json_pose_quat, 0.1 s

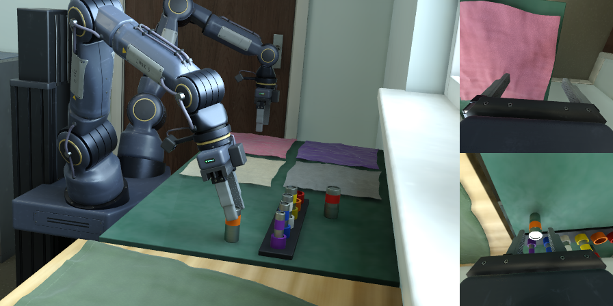R 483 -475 842, 34 0 -94, 0 100 0, 47. L 391 371 830, 0 0 -100, 0 100 0, 110. Base. Camera 678 -1469 1206, -20 95 -25, 97 22 6
{"right": {"position": [0.483, -0.475, 0.842], "rotation": [0.175, 0.000, 0.985, -0.001], "gripper": 0.047}, "left": {"position": [0.391, 0.371, 0.830], "rotation": [0.001, 0.000, -1.000, 0.000], "gripper": 0.110}, "base": [0.000, 0.000, 0.000]}

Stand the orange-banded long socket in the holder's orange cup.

{"right": {"position": [0.483, -0.475, 0.828], "rotation": [0.174, 0.000, 0.985, 0.000]}, "base": [0.000, 0.000, 0.001]}
